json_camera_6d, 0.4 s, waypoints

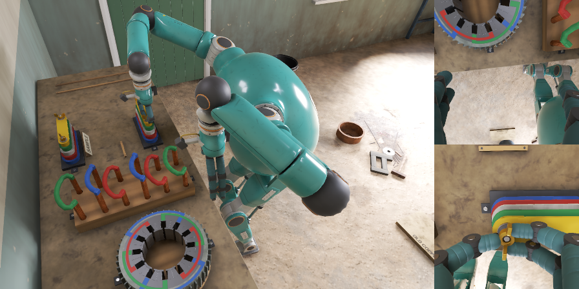R -262 -98 1126, -3 71 70, -44 -64 63, 6, tips 0 -15 129, 12 11 131, -12 6 131. L -16 67 753, -3 71 70, -25 -68 69, 126, tips 0 75 145, 12 -74 147, -12 -74 147. Base. Camera 846, 3 -71 -70
{"right": {"position": [-0.262, -0.098, 1.126], "rotation": [-0.896, 0.290, -0.335, -0.442, -0.640, 0.629], "gripper": 0.006, "thumb": [0.000, -0.015, 0.129], "index": [0.012, 0.011, 0.131], "middle": [-0.012, 0.006, 0.131]}, "left": {"position": [-0.016, 0.067, 0.753], "rotation": [-0.969, 0.149, -0.198, -0.245, -0.684, 0.687], "gripper": 0.126, "thumb": [0.000, 0.075, 0.145], "index": [0.012, -0.074, 0.147], "middle": [-0.012, -0.074, 0.147]}, "base": [0.000, 0.000, 0.000]}

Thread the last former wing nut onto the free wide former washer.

{"right": {"position": [-0.264, -0.101, 1.123], "rotation": [-0.894, 0.291, -0.340, -0.446, -0.637, 0.629], "gripper": 0.018, "thumb": [0.000, -0.022, 0.129], "index": [0.012, 0.018, 0.131], "middle": [-0.012, 0.016, 0.130]}, "left": {"position": [-0.016, 0.067, 0.753], "rotation": [-0.969, 0.149, -0.197, -0.245, -0.684, 0.687], "gripper": 0.126, "thumb": [0.000, 0.075, 0.145], "index": [0.012, -0.074, 0.147], "middle": [-0.012, -0.074, 0.147]}, "base": [0.000, 0.000, 0.000]}
